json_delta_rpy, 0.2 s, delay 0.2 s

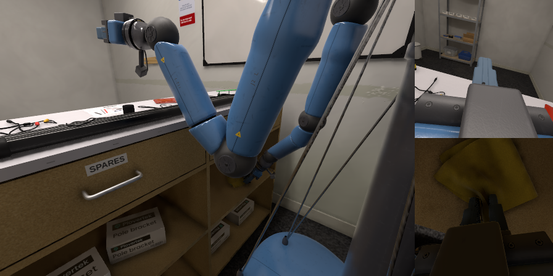R 455 -305 421, 55 13 -82, 47 -86 18, 19. L 576 322 1145, 97 20 12, 20 -98 0, 0. Camera -40 567 1041, 64 -69 -34, -74 -67 -2

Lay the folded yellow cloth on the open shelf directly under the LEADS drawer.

{"right": {"position": {"x": 2.1, "y": -2.3, "z": 0.7}, "rotation": {"roll": 0.8, "pitch": 0.5, "yaw": 0.0}, "grip": 0.31}}
